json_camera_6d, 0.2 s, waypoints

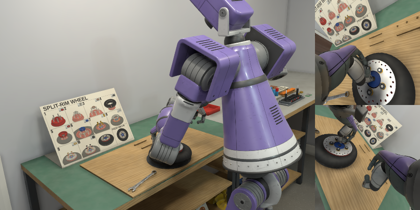R 183 94 1583, 5 95 31, -96 -4 27, 9, tips 17 30 106, 18 64 108, 6 43 74, -10 40 66. L 26 188 1494, 17 95 25, 89 -4 -46, 6, tips 18 -32 107, 18 -63 108, 7 -43 74, -10 -40 66. Base. Camera 709, -5 -95 -31
{"right": {"position": [0.183, 0.094, 1.583], "rotation": [-0.271, 0.310, -0.911, -0.961, -0.036, 0.273], "gripper": 0.009, "thumb": [0.017, 0.030, 0.106], "index": [0.018, 0.064, 0.108], "middle": [0.006, 0.043, 0.074], "ring": [-0.010, 0.040, 0.066]}, "left": {"position": [0.026, 0.188, 1.494], "rotation": [0.426, -0.299, 0.854, 0.889, -0.041, -0.457], "gripper": 0.006, "thumb": [0.018, -0.032, 0.107], "index": [0.018, -0.063, 0.108], "middle": [0.007, -0.043, 0.074], "ring": [-0.010, -0.040, 0.066]}, "base": [0.000, 0.000, 0.000]}

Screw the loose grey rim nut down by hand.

{"right": {"position": [0.184, 0.094, 1.583], "rotation": [-0.271, 0.310, -0.911, -0.961, -0.036, 0.273], "gripper": 0.009, "thumb": [0.017, 0.030, 0.107], "index": [0.018, 0.064, 0.108], "middle": [0.006, 0.043, 0.073], "ring": [-0.010, 0.040, 0.065]}, "left": {"position": [0.026, 0.188, 1.494], "rotation": [0.449, -0.297, 0.843, 0.877, -0.033, -0.479], "gripper": 0.000, "thumb": [0.018, -0.037, 0.107], "index": [0.018, -0.058, 0.108], "middle": [0.007, -0.043, 0.073], "ring": [-0.010, -0.040, 0.066]}, "base": [0.000, 0.000, 0.000]}
